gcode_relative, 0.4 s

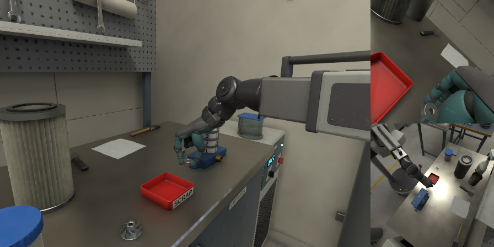R 694 -89 56, -1 1 -100, 97 22 0, 20, tips 15 30 122, 24 63 122, 6 66 123, -8 29 64, -17 31 56. Base. Camera 330 340 319, 64 -72 -26, -74 -67 4

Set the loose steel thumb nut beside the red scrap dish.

G91 G1 X-0.5 Y6.2 Z-36.4 A0.0 B0.1 C-1.6 S4.5
